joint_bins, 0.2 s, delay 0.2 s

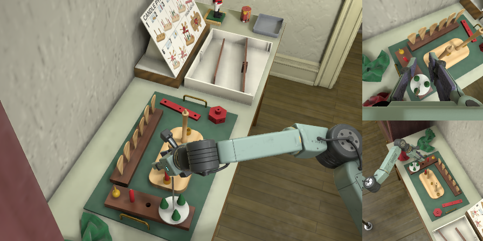R joints 71 109 -83 91 -107 81 67, 819 -314 1006, 44 -44 -78, -69 -72 2, 29. Torso joints 606. Base. Camera 732 327 1910, 4 -66 -75, -100 -9 3

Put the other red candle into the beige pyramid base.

112 121 115 123 111 126 148 61 128 128 128 128
